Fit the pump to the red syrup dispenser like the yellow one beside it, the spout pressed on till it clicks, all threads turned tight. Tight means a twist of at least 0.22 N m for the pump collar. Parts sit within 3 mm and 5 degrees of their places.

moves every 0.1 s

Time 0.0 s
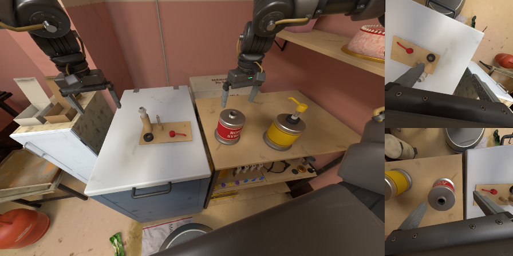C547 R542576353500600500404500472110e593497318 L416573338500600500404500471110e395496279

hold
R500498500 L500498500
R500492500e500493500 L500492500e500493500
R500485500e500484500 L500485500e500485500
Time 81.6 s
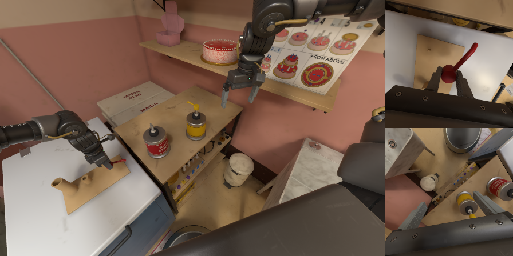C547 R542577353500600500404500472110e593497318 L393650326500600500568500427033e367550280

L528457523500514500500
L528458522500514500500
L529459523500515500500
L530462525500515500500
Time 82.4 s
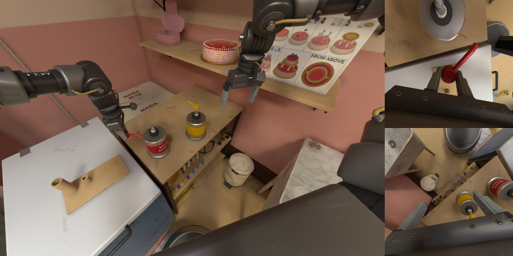C547 R542576353500600500404500472110e593497318 L417618346500600500532500405033e393528295

L537477530500518500500
L537479530500518500500
L535482529500518500500
L532484527501517500500
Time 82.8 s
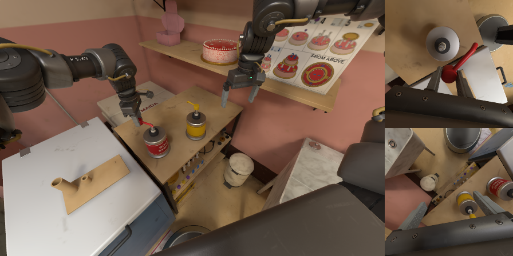C547 R542576353500600500404500472110e593497318 L434608361500600499502499400033e417525302

L524489520501513500500
L514494512500509500500
L507503506500505500500
L505509504
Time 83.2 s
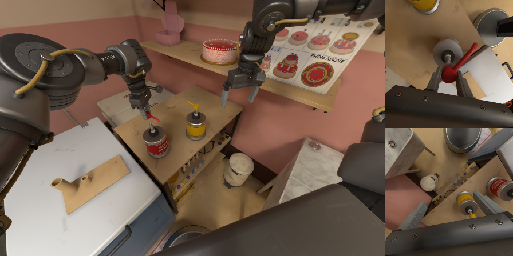C547 R542576353500600500404500472110e593497318 L442605367500600500487500401033e430527304

L502508503
hold
hold
hold
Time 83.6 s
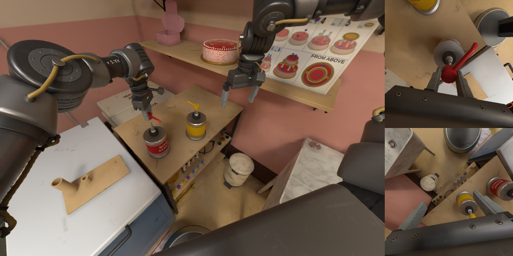C547 R542576353500600500404500472110e593497318 L443608368500600500487500401033e432528305

L500500499
hold
L500503499
L500509499
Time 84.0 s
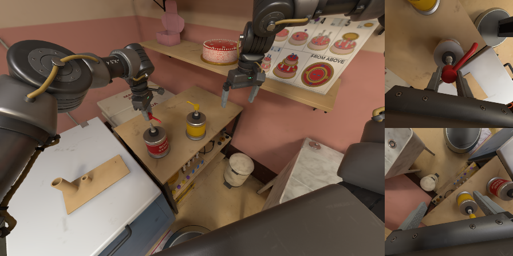C547 R542576353500600500404500472110e593497318 L443608368500600500487500401033e432529305

L499515499
L498518499500499500500
L499517499
L499514499
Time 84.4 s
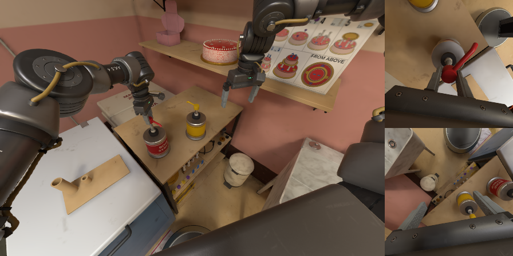C547 R542576353500600500404500472110e593497318 L442615367500600500488500401033e430532306

L500511499
L500510499
L500511499
L500512500
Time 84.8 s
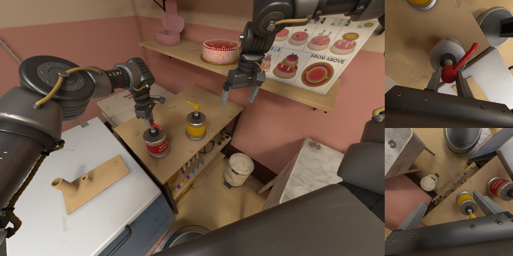C547 R542576353500600500404500472110e593497318 L442620367500600500488500401033e429535306

L500512500
L500515499
L500517499
hold
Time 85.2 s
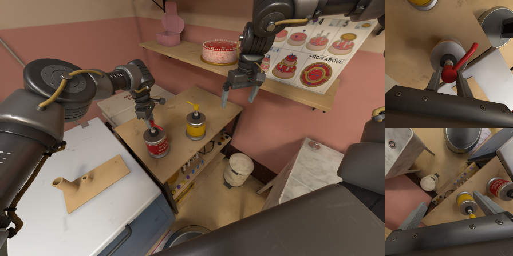C547 R542576353500600500404500472110e593497320 L442620369499600501488501401033e429536308

L500514499
L499508499
L499505499
hold
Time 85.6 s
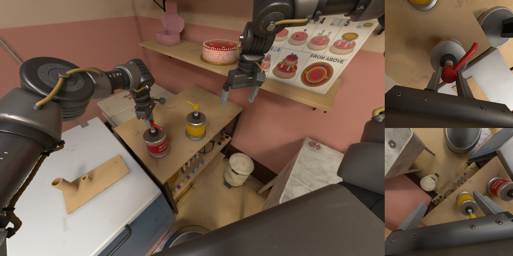C547 R542576353500600500404500472110e593497319 L442620368500600501488501401033e429535306

L500505499
hold
hold
L500505499499500500524
